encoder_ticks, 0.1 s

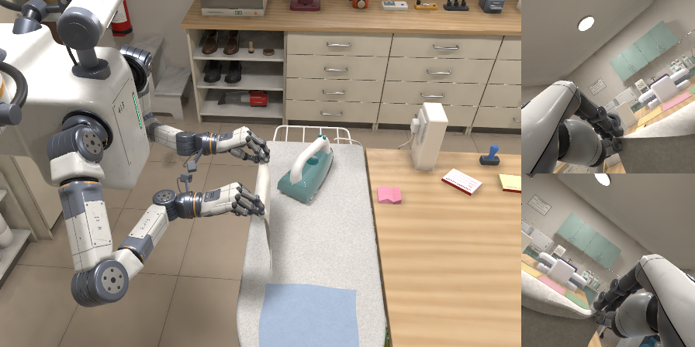R joints 25 51 -80 132 -60 -76 95, 416 -99 1111, 81 6 -58, 58 5 82, 0, tips 13 38 125, 24 49 125, 6 49 126, -10 43 56, -22 42 51. L joints -18 21 -34 132 -68 -45 70, 413 101 1111, 80 2 -59, -59 -3 -80, 0, tips 16 -36 125, 24 -48 125, 7 -49 126, -10 -43 56, -22 -42 51. Torso joints 743. Camera 507 -838 1875, -9 75 -66, 100 10 -2
2332,2626,1135,3547,1360,1188,3130,0,13,38,125,24,49,125,6,49,126,-10,43,56,-22,42,51,1845,2292,1663,3549,1275,1540,2840,0,16,-36,125,24,-48,125,7,-49,126,-10,-43,56,-22,-42,51,743

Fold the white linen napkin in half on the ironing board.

2332,2626,1135,3547,1359,1188,3130,0,16,55,120,22,43,123,6,42,122,-10,43,56,-22,42,51,1845,2292,1663,3550,1274,1540,2841,0,16,-52,120,22,-42,123,6,-40,122,-10,-43,56,-21,-41,51,743
